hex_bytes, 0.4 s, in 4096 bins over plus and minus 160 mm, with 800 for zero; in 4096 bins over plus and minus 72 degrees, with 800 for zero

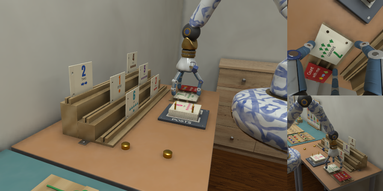R 193 258 880, -1 100 1, -93 -1 37, 113, tips 0 -65 147, 55 32 147, -56 32 147. Base. Camera 301, 1 31 95, 100 -5 0

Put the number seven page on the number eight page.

80080080080080080014C8007EB7F281A80B8027E580B802800800800
